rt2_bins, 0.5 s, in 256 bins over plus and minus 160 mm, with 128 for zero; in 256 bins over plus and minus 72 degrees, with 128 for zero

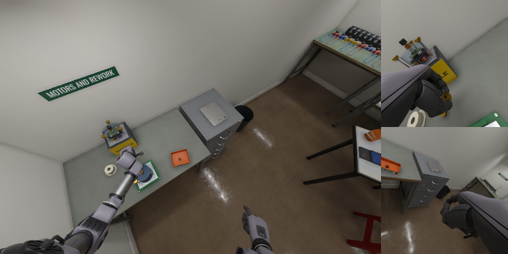R 231 -250 246, 0 -1 -100, 100 0 0, 0, tips 32 78 94, 26 110 121, 5 41 64, -11 37 59, -27 36 54. L 383 484 117, 0 -1 -100, -60 -80 0, 16, tips 16 -33 124, 22 -64 125, 5 -64 126, -12 -43 56, -28 -40 51. Base. Camera 223 21 1018, 47 16 -87, 31 -95 0

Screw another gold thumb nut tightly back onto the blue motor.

0 128 128 128 128 128 128 255 128 128 128 128 128 128 128 128 128 128 128 128 128 128 128 101 64 143 128 128 225 251 128 128 128 128 128 128 128 128 128 128 128 128 128 128 128 128 128 128
